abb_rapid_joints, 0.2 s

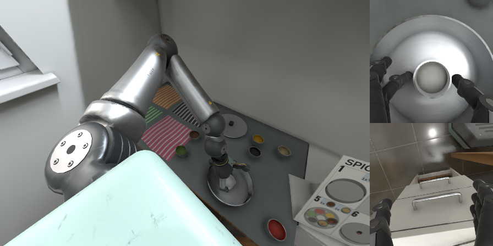R joints 122 88 -135 122 -78 -6 33, 354 -446 807, 0 0 -100, 0 100 0, 126, tips 0 -75 145, 23 74 147, 0 74 147, -23 74 147. L joints 107 35 -129 137 -34 -20 -163, 370 46 819, 14 -41 -90, -94 -34 0, 63, tips 0 42 145, 23 -71 147, 0 -38 147, -23 -68 147. Torso joints 664. Base. Head 45 48. Camera 109 54 1389, 47 47 -74, 71 -71 0
T_ROB_R: MoveAbsJ [122.1,87.6,-135.2,122.0,-78.0,-5.8,33.3], vmax, fine, tool0;
T_ROB_R: g_MoveTo 126.1;
T_ROB_R: Set_thumb [0.0,-75.3,145.1];
T_ROB_R: Set_index [23.0,73.6,146.7];
T_ROB_R: Set_middle [0.0,73.6,146.7];
T_ROB_R: Set_ring [-23.0,73.6,146.7];
T_ROB_L: MoveAbsJ [106.8,34.8,-129.5,136.7,-34.4,-19.8,-162.7], vmax, fine, tool0;
T_ROB_L: g_MoveTo 62.9;
T_ROB_L: Set_thumb [0.0,42.4,145.1];
T_ROB_L: Set_index [23.0,-70.6,147.3];
T_ROB_L: Set_middle [0.0,-38.1,146.8];
T_ROB_L: Set_ring [-23.0,-68.5,147.5];
Set_torso [664.3];
Set_base [0.0,0.0,0.0];
Set_head [45.0,47.9];

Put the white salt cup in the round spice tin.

T_ROB_L: g_MoveTo 101.9;
T_ROB_L: Set_thumb [0.0,65.4,142.0];
T_ROB_L: Set_index [23.0,-65.8,147.3];
T_ROB_L: Set_middle [0.0,-53.3,146.3];
T_ROB_L: Set_ring [-23.0,-63.7,147.8];
